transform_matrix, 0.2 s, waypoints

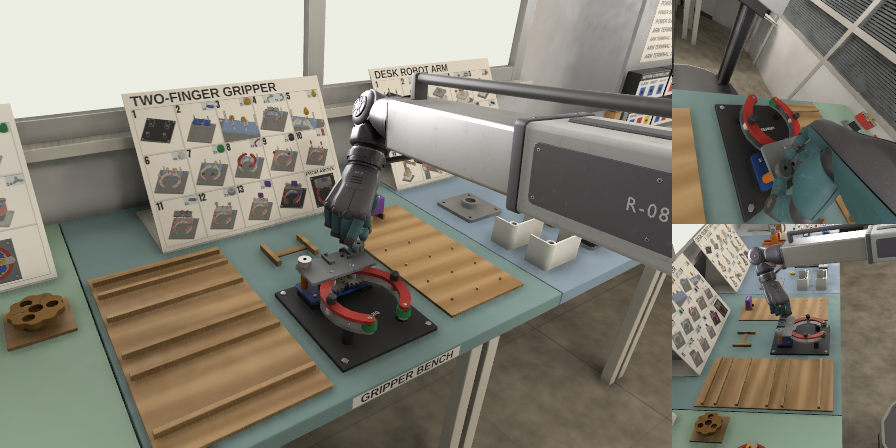R 696 -13 66, 0 0 -100, -63 78 0, 11, tips 18 27 104, 17 69 105, 6 36 87, -8 31 78, -18 32 70. Base. Camera 83 401 510, 75 -45 -48, -49 -87 5
matrix: -0.778 -0.628 -0.005 0.696 -0.628 0.778 0.001 -0.013 0.003 0.004 -1.000 0.066; gripper: 0.011; thumb: 0.018 0.027 0.104; index: 0.017 0.069 0.105; middle: 0.006 0.036 0.087; ring: -0.008 0.031 0.078; little: -0.018 0.032 0.070
base: 0.000 0.000 0.000

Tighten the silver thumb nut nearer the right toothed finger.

matrix: -0.779 -0.627 -0.006 0.696 -0.627 0.779 0.001 -0.013 0.004 0.004 -1.000 0.066; gripper: 0.003; thumb: 0.018 0.034 0.104; index: 0.018 0.067 0.104; ring: -0.009 0.031 0.077; little: -0.018 0.033 0.071
